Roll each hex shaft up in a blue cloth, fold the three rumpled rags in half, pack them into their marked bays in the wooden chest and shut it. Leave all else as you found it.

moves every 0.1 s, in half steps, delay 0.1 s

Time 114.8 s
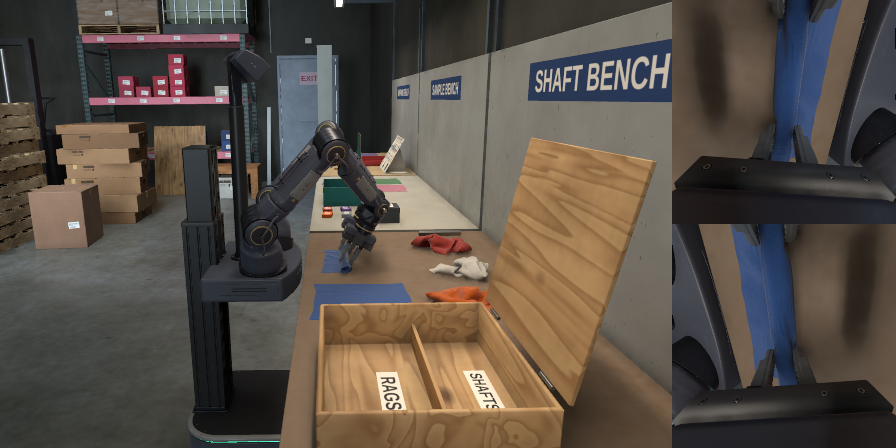C514 R506641687459591500591541500025e492533645 L506641723459591500409459500026e490532763

R494496499499500463500 L493496501500500464500
R494496499499500463500 L496496500500500464500
R494500499498500465500 L495496502502498465500
R494502499499500466500 L497496501502498465500
R495504497499500466500 L497498501500500464500
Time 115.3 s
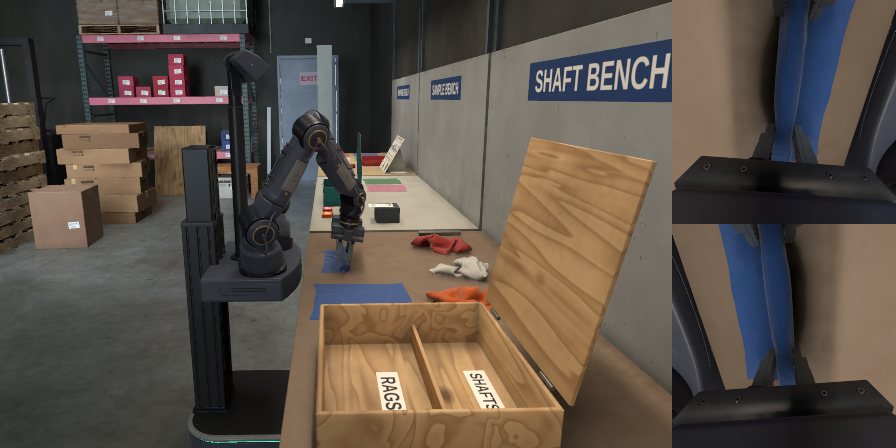C514 R505640687491600499600509500023e478524645 L504640723490600500400490500025e477523763

R495504497499500463500 L497498501500500464500
R495504497499500463500 L495498502500498464500
R495504497499500463500 L495498502500498464500
R495504497498500465500 L495498502501498462500
R495504497498500465500 L495498502503498463500
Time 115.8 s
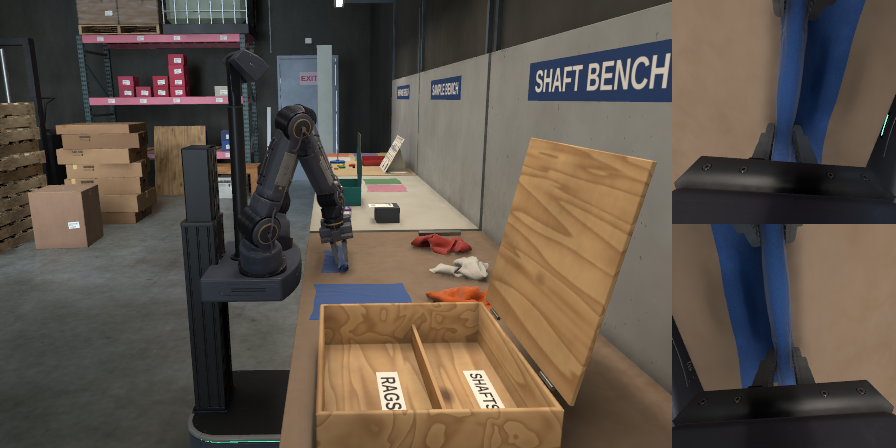C514 R504640687524597500597476500023e466518651 L504640723523597500403523500025e465518758

R495504497498500465500 L495498502500498464500
R495506497499502468500 L496500500500500469500e445490418
R495506497498502472500 L495500502501498471500
R495506497499500479500 L496500500501498476500
R498506499499500488500
